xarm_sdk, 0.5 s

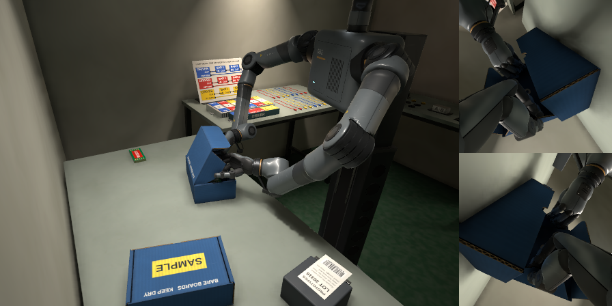R 546 -139 116, 98 -15 -15, 16 98 9, 0, tips 15 31 123, 23 46 124, 6 46 123, -14 67 120. L 534 47 116, 98 18 -12, -20 98 -8, 0, tips 15 -30 122, 23 -45 123, 6 -48 125, -14 -61 121. Base. Camera 702 890 644, -22 -86 -46, -97 23 3
right.set_servo_cartesian([546.1, -138.9, 116.1, 148.7, 80.2, 139.7])
right.set_gripper_position(0)
right.move_thumb(15.2, 30.7, 122.6)
right.move_index(23.4, 46.4, 123.5)
right.move_middle(5.6, 45.7, 123.5)
right.move_ring(-14.4, 67.4, 120.1)
left.set_servo_cartesian([534.3, 46.5, 115.8, -145.7, 81.6, -134.7])
left.set_gripper_position(0)
left.move_thumb(14.6, -30.1, 122.5)
left.move_index(23.3, -44.5, 122.8)
left.move_middle(5.6, -48.1, 124.8)
left.move_ring(-13.8, -60.5, 120.5)
base.move(0.0, 0.0, 0.0)

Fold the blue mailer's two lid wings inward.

right.set_servo_cartesian([552.1, -138.2, 125.8, 168.1, 72.6, 158.6])
right.move_thumb(19.2, 41.7, 119.6)
right.move_index(23.4, 41.6, 121.6)
right.move_middle(5.6, 42.6, 122.3)
right.move_ring(-14.6, 67.4, 120.1)
left.set_servo_cartesian([541.8, 45.8, 128.3, -168.2, 74.3, -156.8])
left.move_thumb(19.8, -41.0, 119.5)
left.move_index(23.3, -40.5, 121.1)
left.move_middle(5.6, -42.6, 122.1)
left.move_ring(-13.8, -60.0, 120.5)
base.move(-0.2, 0.0, 0.0)
